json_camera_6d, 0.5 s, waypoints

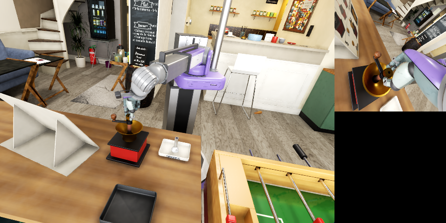R -162 17 769, -10 87 48, -47 -47 75, 26, tips 15 27 122, 23 68 123, 7 68 123, -8 31 78, -18 32 71. Base. Camera 612, 10 -87 -48
{"arm": {"position": [-0.162, 0.017, 0.769], "rotation": [-0.875, 0.156, -0.459, -0.475, -0.468, 0.745], "gripper": 0.026, "thumb": [0.015, 0.027, 0.122], "index": [0.023, 0.068, 0.123], "middle": [0.007, 0.068, 0.123], "ring": [-0.008, 0.031, 0.078], "little": [-0.018, 0.032, 0.071]}, "base": [0.000, 0.000, 0.000]}

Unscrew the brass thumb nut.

{"arm": {"position": [-0.163, 0.018, 0.769], "rotation": [-0.609, 0.334, -0.719, -0.787, -0.366, 0.496], "gripper": 0.007, "thumb": [0.016, 0.038, 0.118], "index": [0.023, 0.058, 0.122], "middle": [0.006, 0.062, 0.121], "ring": [-0.008, 0.030, 0.074], "little": [-0.016, 0.031, 0.067]}, "base": [0.000, 0.000, 0.000]}
